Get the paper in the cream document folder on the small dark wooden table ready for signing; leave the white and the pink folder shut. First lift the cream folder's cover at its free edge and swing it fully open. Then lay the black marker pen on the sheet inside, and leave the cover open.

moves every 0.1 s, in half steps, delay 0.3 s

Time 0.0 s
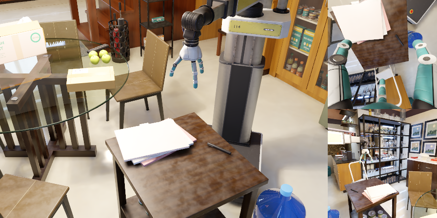C534 R534666559500600501596500471142t500418647i571541647m429541647e548604579

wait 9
R497500503500502500500
R482500514496508496500t500504500i497498500m503498500
R463500526491516492500t500507500i494496500m506496500
R444498539488526487500t500510500i492495500m508495500
R433496548486532485500t500510500i491495500m509495500
R428494554485534484500t500508500i491495500m509495500
R428492554485534484500t500506500i491495500m509495500
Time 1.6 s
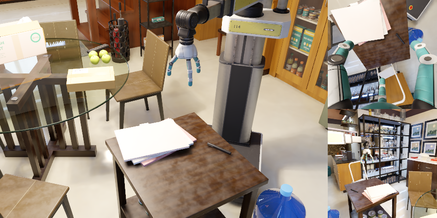C534 R527665564506600495592493461132t500426647i564537647m436537647e540604586

R428490554485534484500t500505500i491495500m509495500
R427488555484534485500t500506500i491495500m509495500
R425486557482536484500t500507500i491495500m509495500
R424484555483536483500t500508500i491495500m510495500
R424482555483536483500t500508500i490495500m510495500
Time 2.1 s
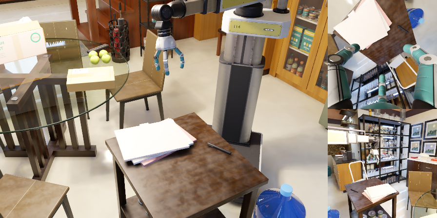C534 R508663578516596477573472437103t500437647i550529647m450529647e518604606

R423482557483538483500t500508500i490494496m510494496
R423478560483538483500t500508499i490494491m510494491
R424478558483536483500t500508499i491494488m509494488
R443482543487528488500t500508497i492495490m508495490
R465490525493518493500t500509493i496498494m503498494
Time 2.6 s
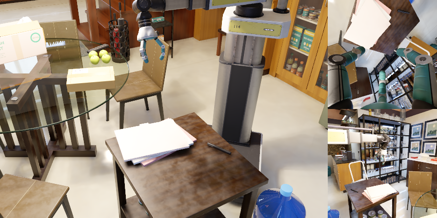C534 R488658593520587455541451423071t500450647i535520643m466520643e499604629

R486496509t500510490i497499497m503499497
Rt500510489
R500500500500500500500t500504495
Rt500502497
Rt500502499
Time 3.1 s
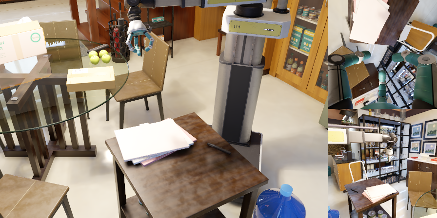C534 R479655599518583447527444421048t500466636i527516632m473516632e491604638

Rt500502500i499499500m501499500
Rt500503501i494496498m506496498
R500504500t500501499i500500501m500500501
R500510500t500503497i496498498m504498498e500512500
R500518500t500500499i503502501m497502501e500518500
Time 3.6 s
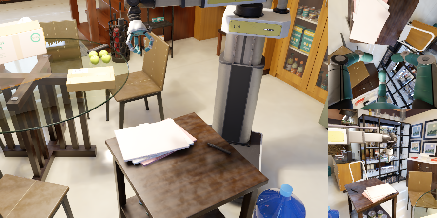C534 R479655599518583447526444421043t500469634i525514632m476514632e491604638

R500526500e500526500
R500534500e500534500
R500540500e500540500
R501546499e501542499
R501552499e501544496
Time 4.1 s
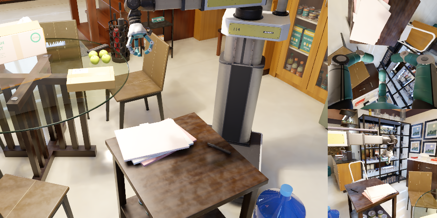C534 R479661599518583447527444421044t500470632i526515632m475515632e491610638

R500558500e501544493
R500556500e501544496
R500554500e500544497
R500552500e500544500
R500554500e500544500
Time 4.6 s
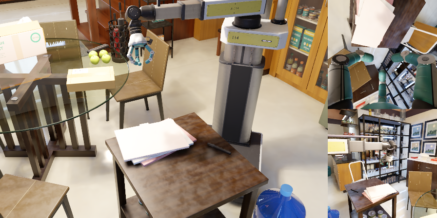C534 R479674599517584448527446420044t500470632i526515632m474515632e492622637

R500554500e500544500
R500552500e500544500
R500552500e500544500
R500552500e500544500
R500554500e500544500
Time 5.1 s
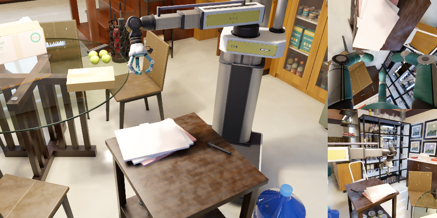C534 R479686599517584448527446420044t500470632i526515632m474515632e492634637

R500554500e501544499
R500554500e501544499
R500554500e501544499
R500552500e500544500
R500552500e500544500
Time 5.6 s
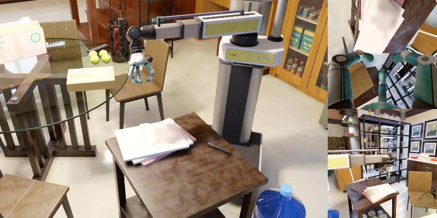C534 R479699599517584449527446420044t500470632i526515632m474515632e492647637

R500552500e500544500
R500552500e500544500
R500552500e500544500
R500554500e501544499
R500554500e500544500
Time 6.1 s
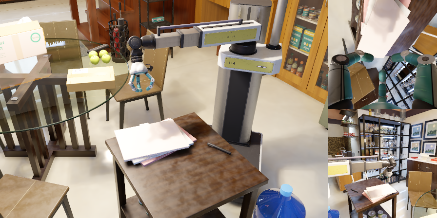C534 R479711599517584448527445421044t500470632i526515632m474515632e492659637

R500554500e500544500
R500554500e500544500
R500554500e500544500
R500552500e500544500
R500554500e500544500
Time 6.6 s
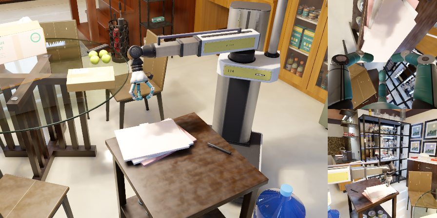C534 R479724599517584449527446420044t500470632i526515632m474515632e492672637

R500554500e500544500
R500554500e500544500
R500550500e499544501
R500544500e499544504
R500536500e498540506
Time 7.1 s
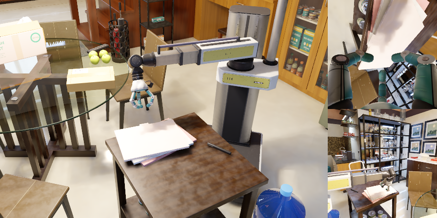C534 R479737599517584449527446420044t500470632i526515632m474515632e492684637

R500526500e499528504
R500514500e500516500
R500506500e500506500
hold
hold
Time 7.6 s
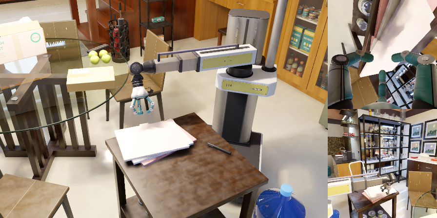C534 R479745599518583447526444421044t500470632i526515632m474515632e491693638

hold
R500506500e500506500
R500520500e500520500
R500536500e500536500
R500548500e501544499
R500550500e501546499
R500542500e500544500
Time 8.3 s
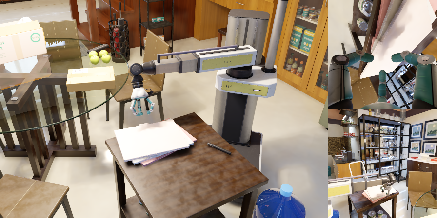C534 R479747599518583447527444421044t500470632i526515632m474515632e491698638

R500528500e499528501
hold
hold
hold
hold
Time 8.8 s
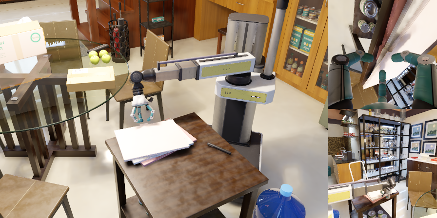C534 R479758599518583447526444421044t500470632i526515632m474515632e491707638

hold
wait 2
R504498490
R507498480
R509498475499500499500
R507498477
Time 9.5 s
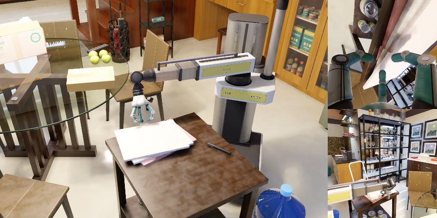C534 R479757598518583447527444421044t500470632i526515632m474515632e492706638

R507500480
R506500484
R504494490496500499500
R501486496489500498500
R501476499481500494500
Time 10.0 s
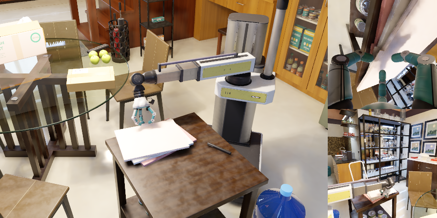C534 R481757592518583447526444422044t500470632i526515632m474515632e493706633

R500468500475500491500
R500460500471500490500
R500454500471500490500
R501450496470500489500
R501446496470500489500
